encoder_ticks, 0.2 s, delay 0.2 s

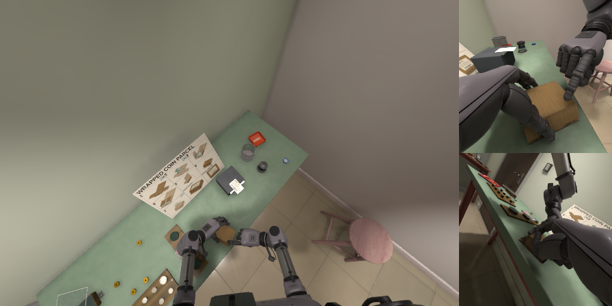R joints -28 -2 86 68 -69 -117, 127 -49 879, 6 43 -90, 13 89 44, 0, tips 33 78 94, 26 108 122, 5 40 64, -11 38 58, -27 36 55. L joints -28 -9 89 52 -55 -61, 175 37 880, -22 -46 -86, -81 58 -10, 89, tips 18 10 124, 25 -94 126, 5 -92 126, -15 -89 122, -36 -86 110. Torso joints 744. Base. Camera 219 -6 1834, 40 -4 -91, -9 -100 0
1727,2022,3025,2822,1259,722,0,33,78,94,26,108,122,5,40,64,-11,38,58,-27,36,55,1734,1949,3064,2637,1423,1356,89,18,10,124,25,-94,126,5,-92,126,-15,-89,122,-36,-86,110,744,0,0,2048

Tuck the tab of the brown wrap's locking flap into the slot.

1727,2022,3025,2821,1259,722,0,33,78,95,27,110,121,5,40,64,-11,38,58,-27,36,55,1733,1949,3064,2641,1425,1351,96,14,13,123,25,-101,125,5,-100,125,-16,-101,122,-39,-97,106,744,0,0,2048
